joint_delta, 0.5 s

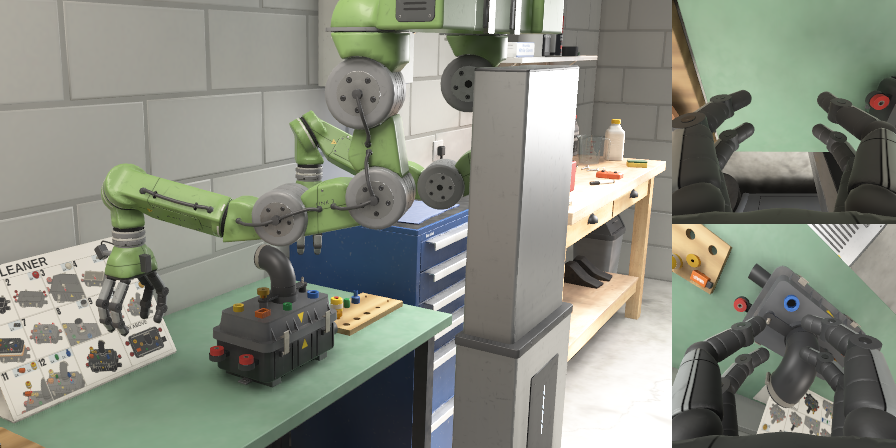R joints -19 -38 89 64 116 153 7, 404 -81 1044, 0 1 -100, -62 79 1, 33, tips 18 -25 147, 18 25 147, -18 24 147, -18 -24 146. L joints 19 -9 73 39 135 128 -154, 502 339 972, 0 -1 -100, 0 -100 1, 63, tips 19 39 147, 18 -40 147, -18 -40 146, -18 39 147. Torso joints 821. Base. Camera -584 1255 1480, 55 -80 -23, -82 -57 1

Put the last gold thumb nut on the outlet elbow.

R713623310517580396592501t500500500i500500500m500500500r500500500 L500498503500498503498499t500500500i500500500m500500500r500500500 T499 B500500500
